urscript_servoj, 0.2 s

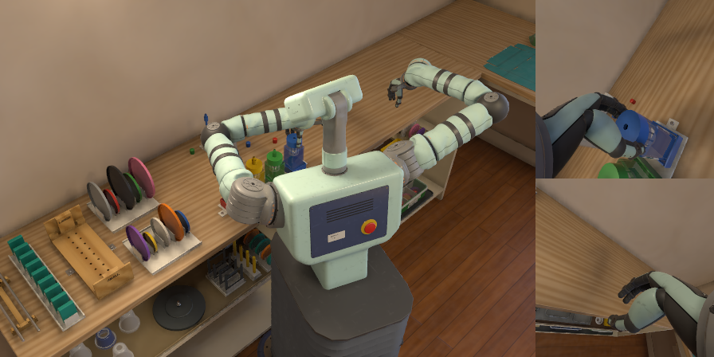R joints 70 115 -60 113 104 -58 50, 484 -459 202, 1 0 -100, 99 -13 1, 30, tips 13 18 104, 20 61 105, 6 61 105. L joints 96 24 -69 104 94 -123 139, 479 -70 141, 0 -1 -100, -100 -2 0, 48, tips 13 -9 104, 21 -69 106, 5 -70 106. Torso joints 186. Base. Camera -902 561 1361, 68 -26 -68, -36 -93 0
servoj([1.2204, 1.9985, -1.0526, 1.9668, 1.8159, -1.0052, 0.8719]) # right
rq_move(159) # right
set_thumb([0.013, 0.018, 0.104]) # right
set_index([0.020, 0.061, 0.105]) # right
set_middle([0.006, 0.061, 0.105]) # right
servoj([1.6823, 0.4229, -1.1994, 1.8138, 1.6349, -2.1480, 2.4191]) # left
rq_move(102) # left
set_thumb([0.013, -0.009, 0.104]) # left
set_index([0.021, -0.069, 0.106]) # left
set_middle([0.005, -0.070, 0.106]) # left
set_torso([0.186])
set_base([0.000, 0.000, 0.0000])

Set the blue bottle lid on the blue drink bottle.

set_middle([0.006, 0.062, 0.105]) # right
servoj([1.6815, 0.4234, -1.2006, 1.8162, 1.6347, -2.1479, 2.4210]) # left
rq_move(148) # left
set_thumb([0.013, -0.028, 0.101]) # left
set_index([0.020, -0.061, 0.105]) # left
set_middle([0.005, -0.061, 0.105]) # left
